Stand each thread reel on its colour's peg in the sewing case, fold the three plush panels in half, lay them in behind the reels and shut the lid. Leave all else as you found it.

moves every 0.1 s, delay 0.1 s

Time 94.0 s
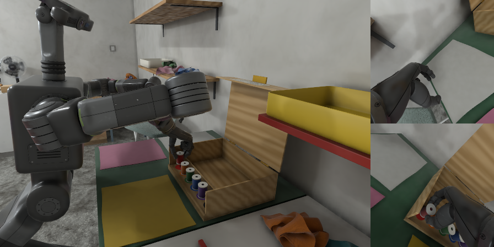C518 R496603460500600500590500544024t515525624i524564626m507563625r490543556l478542551e502526380 L486595547500600500402500480049t515485625i524421625m506421625r490460566l478461560e386551564

R500505499
R499505498
R499505498
R499505499
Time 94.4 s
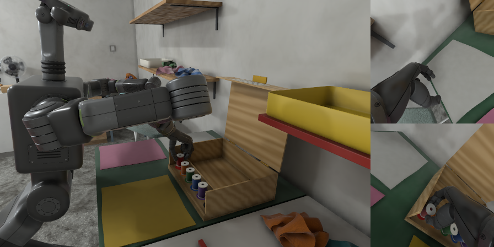C518 R496606460500600500590500544024t515525624i524564626m507563625r490543556l478542551e503528380 L486595548500600500402500480049t515485625i524421625m506421625r490460566l478461560e386551564

R500505499
R500504499
R500502499
R500501499
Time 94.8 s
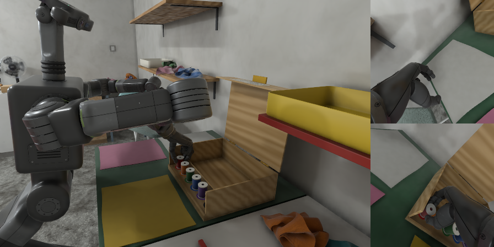C518 R496608460500600500590500544024t515525624i524564626m507563625r490543556l478542551e503529381 L486595548500600500402500480049t515485625i524421625m506421625r490460566l478461560e386551564

hold
hold
R499499498t501511498i499492498m500499500
R498498498t500504499i499497499
